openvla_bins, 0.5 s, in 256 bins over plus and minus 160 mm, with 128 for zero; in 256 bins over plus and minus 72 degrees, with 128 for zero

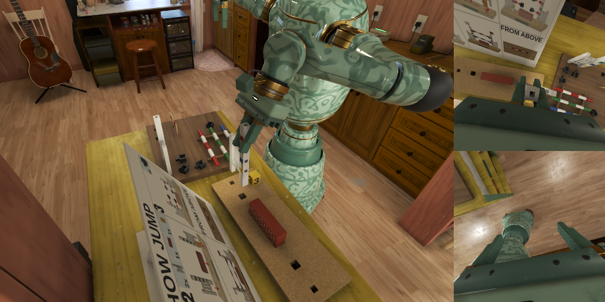R -29 -543 1047, 1 76 65, -32 -62 72, 110. L 32 -15 551, -40 82 41, -49 -56 67, 16. Base. Camera 559, -1 -76 -65

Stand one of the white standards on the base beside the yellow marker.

128 128 128 128 128 128 255 128 150 147 128 127 128 0 128 128 128
